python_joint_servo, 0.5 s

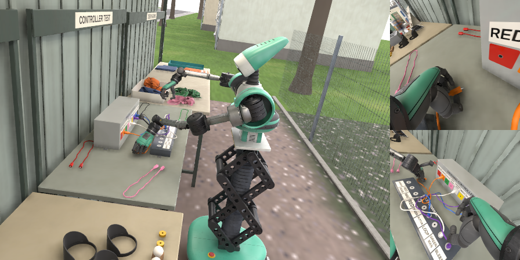R joints 64 79 -59 82 116 -67 -29, 488 -413 1035, -15 25 -96, 87 49 -1, 16, tips 17 25 107, 17 68 108, 6 44 75, -10 41 66, -21 39 60. L joints 65 -6 -84 42 24 -85 132, 604 12 825, 26 -10 -96, -35 -94 0, 14, tips 17 -27 107, 17 -68 107, 6 -44 74, -10 -40 66, -22 -39 60. Torso joints 316. Base. Camera 322 1640 1646, -2 -93 -36, -99 -3 13
right.servo_j([1.123, 1.377, -1.031, 1.423, 2.033, -1.168, -0.508])
right.gripper.move(0.016)
right.move_thumb(0.017, 0.025, 0.107)
right.move_index(0.017, 0.068, 0.108)
right.move_middle(0.006, 0.044, 0.075)
right.move_ring(-0.010, 0.041, 0.066)
right.move_little(-0.021, 0.039, 0.060)
left.servo_j([1.133, -0.109, -1.459, 0.728, 0.428, -1.477, 2.300])
left.gripper.move(0.014)
left.move_thumb(0.017, -0.027, 0.107)
left.move_index(0.017, -0.068, 0.107)
left.move_middle(0.006, -0.044, 0.074)
left.move_ring(-0.010, -0.040, 0.066)
left.move_little(-0.022, -0.039, 0.060)
torso.move(0.316)
base.move(0.000, 0.000, 0.000)

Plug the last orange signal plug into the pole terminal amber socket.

right.servo_j([1.124, 1.374, -1.031, 1.420, 2.032, -1.169, -0.508])
right.move_thumb(0.016, 0.025, 0.106)
right.move_little(-0.021, 0.040, 0.059)
left.servo_j([1.115, -0.139, -1.463, 0.662, 0.415, -1.434, 2.300])
left.move_thumb(0.017, -0.026, 0.106)
left.move_little(-0.021, -0.039, 0.060)
